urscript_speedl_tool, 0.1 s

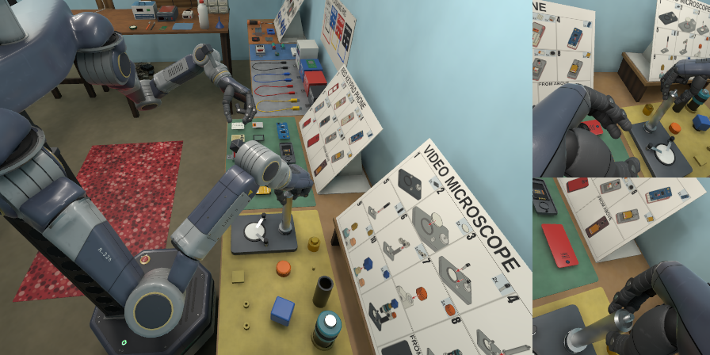R 60 570 497, 0 100 3, 73 -2 68, 16, tips 13 30 124, 24 61 126, 6 62 125, -10 43 56, -22 41 51. L -83 490 735, -5 57 -82, -100 0 6, 30, tips 15 -24 124, 24 -69 126, 6 -69 125, -10 -40 66, -22 -39 60. Base. Camera 739, 0 71 71, 100 -1 0

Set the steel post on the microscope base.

speedl(in_tool([0.009, 0.003, 0.000, -0.04, -0.07, 2.04]), a=5) # right
rq_move(250) # right
set_thumb([0.000, 0.000, 0.000]) # right
set_index([0.000, 0.000, 0.000]) # right
set_middle([0.000, 0.000, 0.000]) # right
set_ring([0.000, 0.000, 0.000]) # right
set_little([0.000, 0.000, 0.000]) # right
speedl(in_tool([-0.002, -0.001, -0.002, 0.00, 0.00, 0.00]), a=5) # left
rq_move(175) # left
set_thumb([0.000, 0.000, 0.000]) # left
set_index([0.000, 0.000, 0.000]) # left
set_middle([0.000, 0.000, 0.000]) # left
set_ring([0.000, 0.000, 0.000]) # left
set_little([0.000, 0.000, 0.000]) # left
set_base([0.000, 0.000, 0.00])
